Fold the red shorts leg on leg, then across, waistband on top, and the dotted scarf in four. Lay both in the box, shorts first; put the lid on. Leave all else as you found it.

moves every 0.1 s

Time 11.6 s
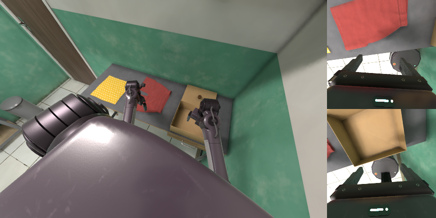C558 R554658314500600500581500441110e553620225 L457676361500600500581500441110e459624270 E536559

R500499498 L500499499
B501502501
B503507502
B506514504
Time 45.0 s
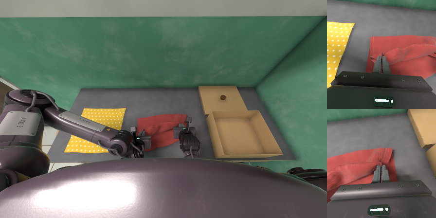C558 R529655315500571571600500500002e592615223 L473652301499571571600500501003e402570292 E500558

R500508491502500499500 L499513485502500500500
R501506493 L500510488
hold
R500500498 L500501498500500500500
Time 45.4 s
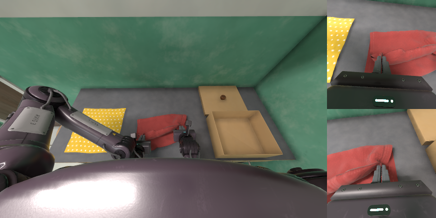C558 R530657313500570572600500500002e593615221 L473655298500570572600500500003e409571297 E500558

hold
hold
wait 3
R500502496502500500500 L500503496501500500500
R500504494503500500500 L500506493503500500500
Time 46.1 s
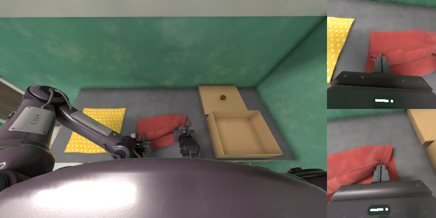C558 R530658312500569572600500500002e593614221 L473656297500569572600500500003e410571297 E500558

R500505492503500500500 L500507492504500500500
R501504493503500500500 L500507492503500501500
R500505493503500500500 L500507492503500501500
R500505493503500500500 L500507492503500500500
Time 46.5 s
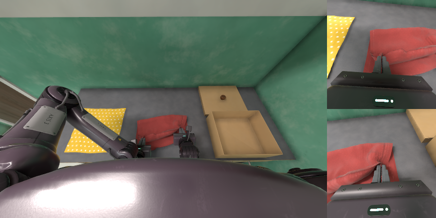C558 R530660310500566575600500500002e594613219 L473659295500566575600500500003e417574300 E500558

R500502495
R500500498
L500500499
hold
hold
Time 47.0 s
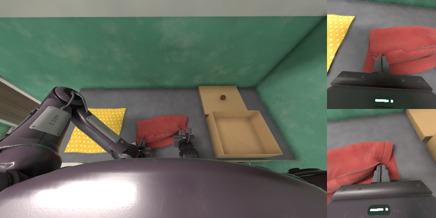C558 R529661309500565576600500500002e594613218 L473660293500564576600500500003e419576300 E500558

hold
R501499499500500500510 L499499499500500500510
R502499499500500500522 L498499499500500500521
R502500499
R502500499501500500526 L498500499500500500533
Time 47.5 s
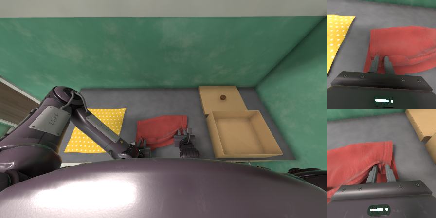C558 R530661309500564576600500500031e595613218 L473660293500565576600500500025e419575300 E500558

R502499499
R502499498500500500504 L499499498500500500508
L499499498
R501500497499500500500 L498500497
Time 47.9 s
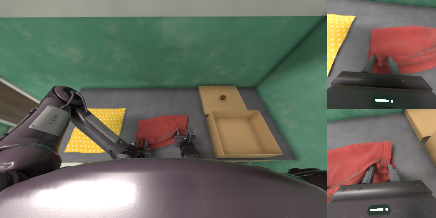C558 R531661308500564577600500500040e596612218 L472660293500565576600500500040e419575300 E500558

R501500494497500500500 L497500495497500500500
R502498492494500500503 L497498493493500500500
R502496490492500500500 L495496491491500500500
R501494488492500500500 L493495488491500500503
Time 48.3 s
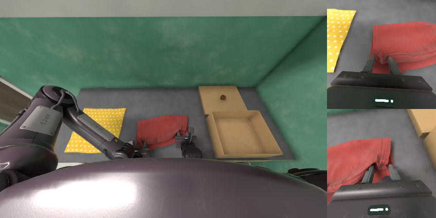C558 R532660305500571570600500500043e596611217 L470659290500572569600500500040e414573299 E500558

R501492485492500500500 L492493486492500500500
R502491484493500500500 L492491486493500500500
R501494490495500500500 L495494490495500500500
R500498496 L498498496e499492503
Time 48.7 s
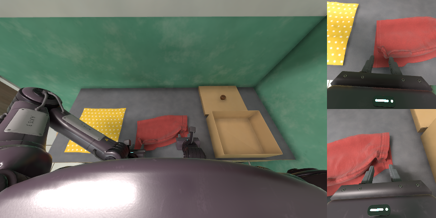C558 R532657300500577563600500500043e596611215 L468657285500578562600500500043e405570295 E500558

R501499499500500500503 L499500499e506491507
R502495493498500500500 L496496494498500500500e495493498
R502490484495500500500 L491491485494500500500
R500491485495500500500e491502491 L492491486495500500500
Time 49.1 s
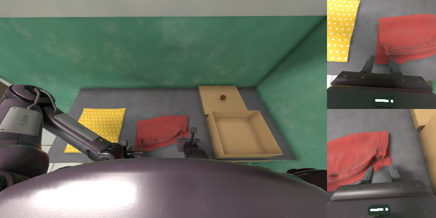C558 R533654296500580560600500500046e595611214 L465654281500582558600500500043e402566294 E500558

hold
hold
hold
hold
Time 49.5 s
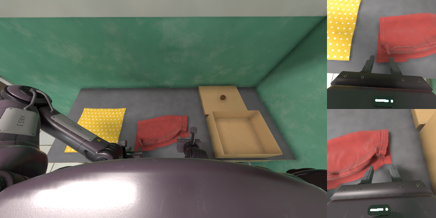C558 R533654295500581559600500500046e594612212 L465654281500582557600500500043e401566293 E500558

hold
hold
hold
hold
R501499500
